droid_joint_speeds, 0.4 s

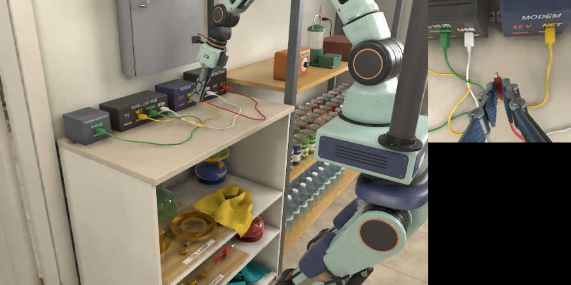R joints 7 29 4 106 10 27 -25, 598 -4 938, 33 9 -94, 23 -97 -1, 11. Torso joints 349. Base. Camera -238 1017 1315, 55 -74 -39, -80 -60 0

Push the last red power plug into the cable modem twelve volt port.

[-0.19, 0.40, -0.30, -0.50, -0.02, 0.07, 0.51, 1.00, 0.000, 0.000, 0.000, 0.000]
